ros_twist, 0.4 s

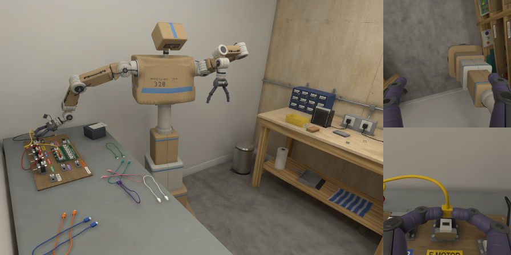R -24 -851 107, 23 -88 -41, -97 -25 0, 10, tips 0 -14 129, 0 13 130. L 314 262 377, 0 0 -100, 0 -100 0, 126, tips 0 75 146, 0 -74 147. Base. Camera 1660 -509 814, -85 37 -38, 38 92 6

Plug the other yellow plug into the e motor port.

right_twist: {linear: {x: 0.001, y: -0.001, z: -0.004}, angular: {x: 0.00, y: 0.00, z: 0.00}}
right_gripper: {position: 0.000}
right_thumb: {thumb_x: 0.000, thumb_y: 0.000, thumb_z: 0.000}
right_index: {index_x: 0.000, index_y: -0.002, index_z: -0.003}
left_twist: {linear: {x: 0.000, y: 0.000, z: 0.000}, angular: {x: 0.00, y: 0.00, z: 0.00}}
left_gripper: {position: 0.126}
left_thumb: {thumb_x: 0.000, thumb_y: 0.000, thumb_z: 0.000}
left_index: {index_x: 0.000, index_y: 0.000, index_z: 0.000}
cmd_vel: {linear: {x: 0.000, y: 0.000}, angular: {z: 0.000}}
